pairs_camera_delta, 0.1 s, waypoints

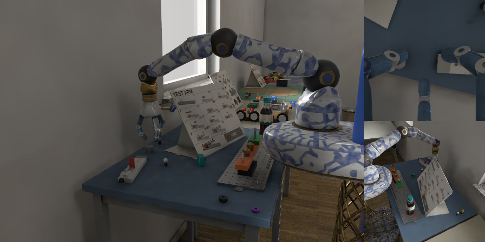R -118 61 1253, 5 95 30, -61 27 -75, 50, tips 0 -33 146, 29 16 146, -29 17 147. Base. Camera 445, -2 -97 -24

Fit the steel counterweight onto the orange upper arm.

position x=-19 y=+6 z=+53 rotation rx=+0.1 ry=-19.7 rz=-5.4 grip=+1 thumb thumb_x=+0 thumb_y=+0 thumb_z=+0 index index_x=+0 index_y=+0 index_z=+0 middle middle_x=+0 middle_y=+0 middle_z=+0 | base forward=-1 left=+0 turn_left=+0.0
